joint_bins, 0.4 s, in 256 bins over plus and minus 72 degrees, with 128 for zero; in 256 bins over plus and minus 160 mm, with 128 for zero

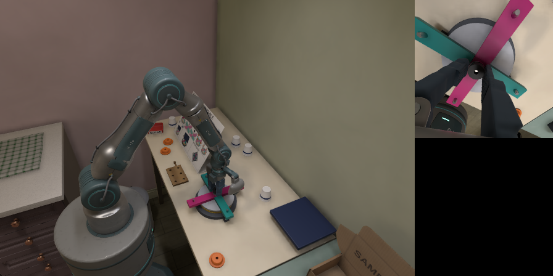R joints -15 34 120 0 26 163, 478 125 85, 0 0 -100, 53 -85 0, 31. Torso joints 212. Base. Camera 296 -671 1022, 13 78 -61, 99 -16 0

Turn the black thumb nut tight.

127 129 125 128 130 70 115 128 128 128 128
